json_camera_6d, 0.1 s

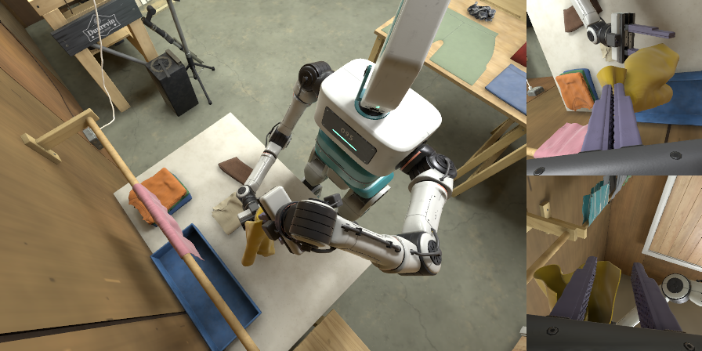R 31 216 853, 38 54 -75, 89 -42 16, 45. L 5 104 659, -28 12 95, 54 84 5, 2. Base. Camera 1152, -4 -42 -91
{"right": {"position": [0.031, 0.216, 0.853], "rotation": [0.229, 0.734, 0.640, 0.895, -0.418, 0.159], "gripper": 0.045}, "left": {"position": [0.005, 0.104, 0.659], "rotation": [0.797, -0.526, 0.296, 0.536, 0.842, 0.051], "gripper": 0.002}, "base": [0.000, 0.000, 0.000]}

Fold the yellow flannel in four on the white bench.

{"right": {"position": [0.031, 0.215, 0.852], "rotation": [0.228, 0.733, 0.641, 0.895, -0.416, 0.158], "gripper": 0.028}, "left": {"position": [0.005, 0.104, 0.659], "rotation": [0.798, -0.525, 0.296, 0.536, 0.843, 0.051], "gripper": 0.005}, "base": [0.000, 0.000, 0.000]}
